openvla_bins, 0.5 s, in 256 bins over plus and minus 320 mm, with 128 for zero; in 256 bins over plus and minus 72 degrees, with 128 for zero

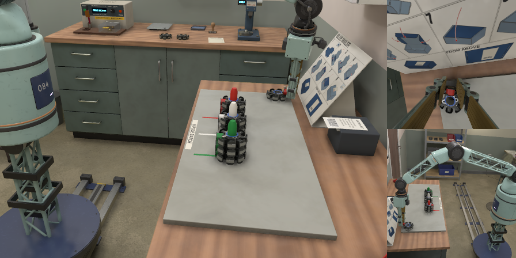R 389 -152 1328, 4 77 63, -41 59 -70, 30. Base. Camera 1384, 1 -89 -46

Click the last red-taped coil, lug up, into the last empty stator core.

127 129 127 120 125 131 0 128 128 128
